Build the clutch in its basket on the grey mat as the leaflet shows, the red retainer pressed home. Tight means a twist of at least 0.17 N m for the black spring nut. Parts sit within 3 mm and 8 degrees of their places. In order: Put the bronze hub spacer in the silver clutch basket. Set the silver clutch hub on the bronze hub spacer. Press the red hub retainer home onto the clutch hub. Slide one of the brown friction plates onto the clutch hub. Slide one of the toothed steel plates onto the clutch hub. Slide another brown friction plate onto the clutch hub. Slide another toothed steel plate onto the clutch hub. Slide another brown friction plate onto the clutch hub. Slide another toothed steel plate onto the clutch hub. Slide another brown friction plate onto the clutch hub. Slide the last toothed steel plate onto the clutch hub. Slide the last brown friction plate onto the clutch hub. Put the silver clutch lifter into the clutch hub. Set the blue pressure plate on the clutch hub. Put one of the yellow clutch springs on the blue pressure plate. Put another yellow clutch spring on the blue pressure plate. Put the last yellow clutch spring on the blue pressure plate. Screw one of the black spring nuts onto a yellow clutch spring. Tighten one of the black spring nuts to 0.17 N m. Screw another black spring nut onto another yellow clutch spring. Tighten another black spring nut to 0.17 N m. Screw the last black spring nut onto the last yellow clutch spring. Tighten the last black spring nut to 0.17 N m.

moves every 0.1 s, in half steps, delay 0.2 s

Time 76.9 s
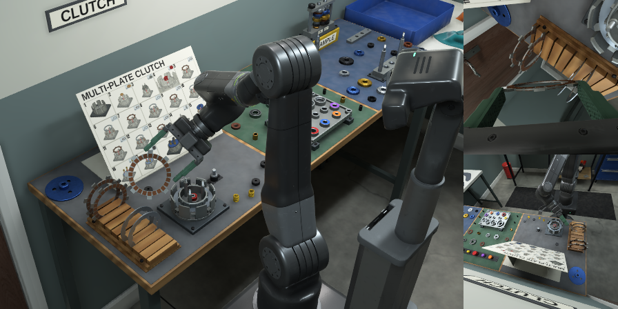C538 R461725529424560473565561455097e529624482

R552512507451542506500
R550514506449542508500
R550516506449542508500
R550518506451542506500
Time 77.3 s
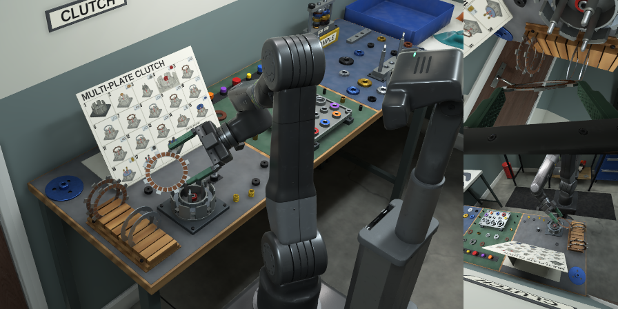C538 R473728531414546479541538417097e533626488

R552528507455538505500
R550538506464530505500
R532542506479518503500
R514540501492506500500
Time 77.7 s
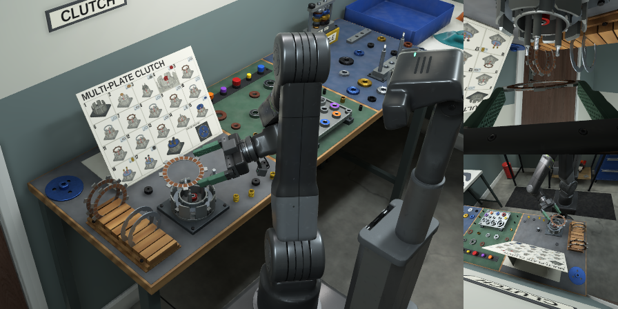C538 R484733533407535492511506401097e538628497

R502526499
hold
hold
hold
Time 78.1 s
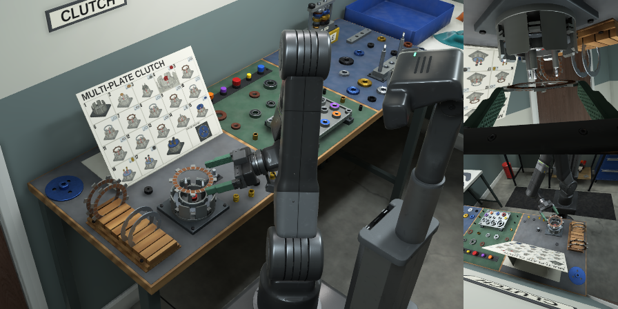C538 R487740534406534494506499400097e539631505

hold
hold
hold
R499500498
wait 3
R499512498
R499526498
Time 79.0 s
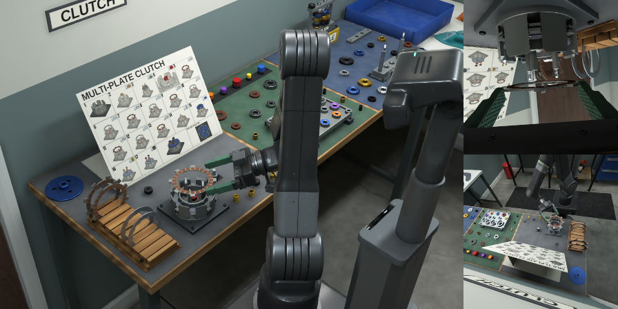C538 R487740533406534494506500400097e539631505

R500534500500502502500
R500534500
R500530498
R499524498500500498513
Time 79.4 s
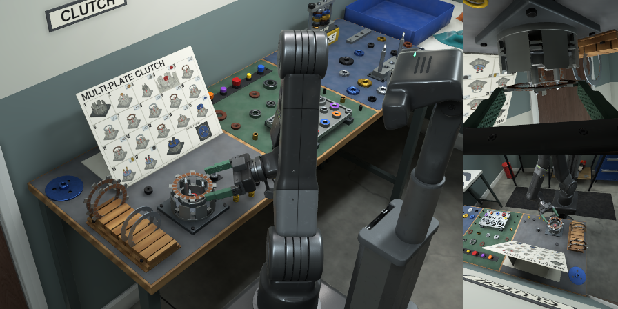C538 R487747534406533495505499400097e539636513

R499514498
hold
R500500498
hold
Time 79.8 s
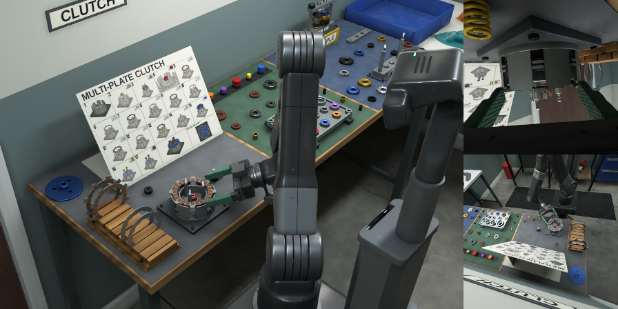C538 R487751533406534495505499400107e539638517

hold
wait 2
R497474495504496501500
R494448492511492499500
R484442480526480496500
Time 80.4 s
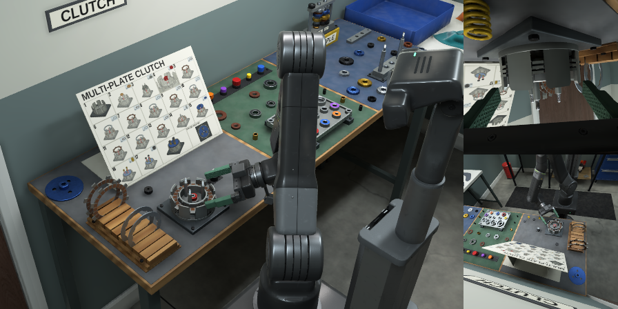C538 R487750533406534495505499400110e539637515

R477452469541466494500
R471466468549458494500
R471476468551456492500
R471484466551458492500
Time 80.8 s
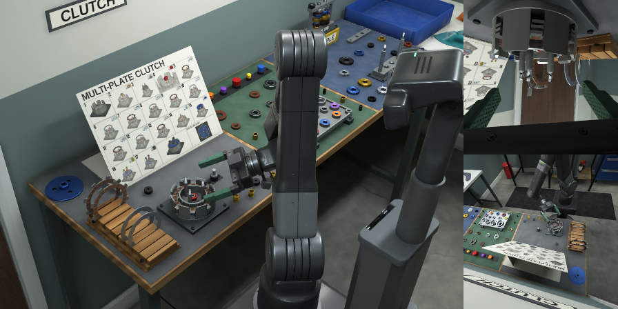C538 R483739529409540486525522406110e535629498

R470488464551458494500
R469492466549458492500
R469496467549458492500
R471498468551458492500
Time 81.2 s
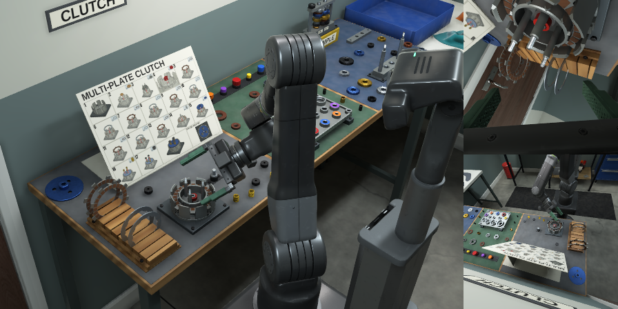C538 R477736522419552475554552434110e532625484

R471498468551458492500
R469500467549458492500
R469502467549458492500
R470504470551458494500
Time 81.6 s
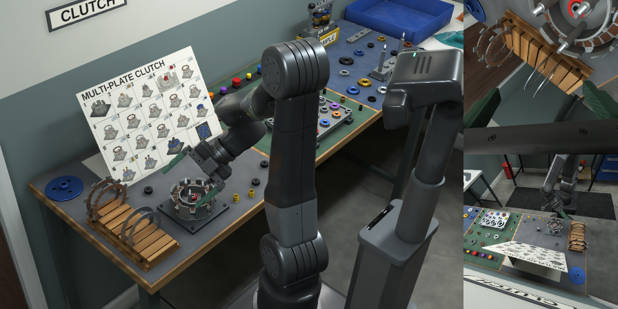C538 R470735515431568474572566479110e532623472

R470506472551458494500
R470508472551458492500
R468512471549458492500
R465520468547460493500
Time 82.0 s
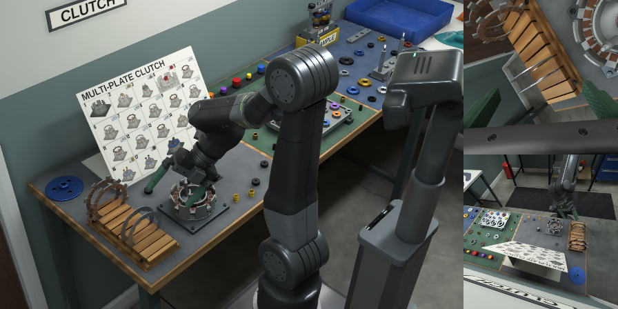C538 R463737508443580482574560530110e535622464

R461530466543466494500
R468536471526478496500
R480536481509492498500
R492522492
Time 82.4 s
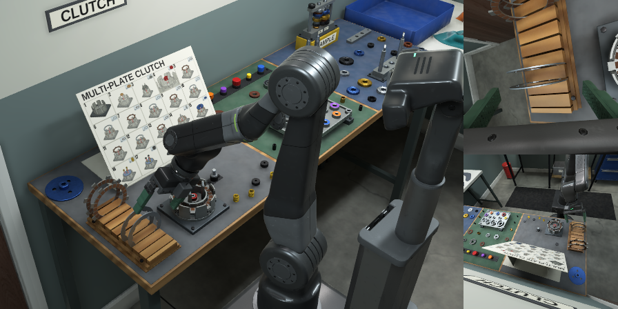C538 R455742501450587496563539567110e531622464

hold
R502500499
R502500500
R500504500
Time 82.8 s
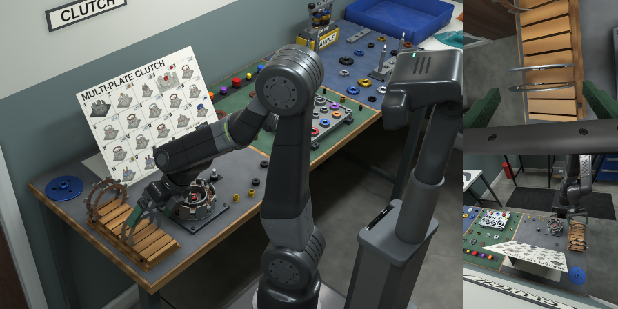C538 R453746499451587496562538568110e529622465

R495520495
R492536490501500502500
R491540487
R490534489
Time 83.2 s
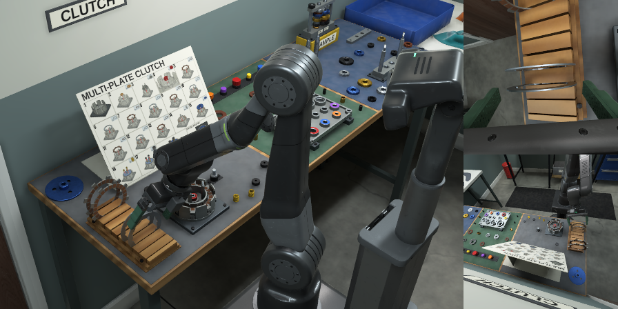C538 R452749498451587497562538568110e524623467

R496520493
hold
hold
R500498500500500500470
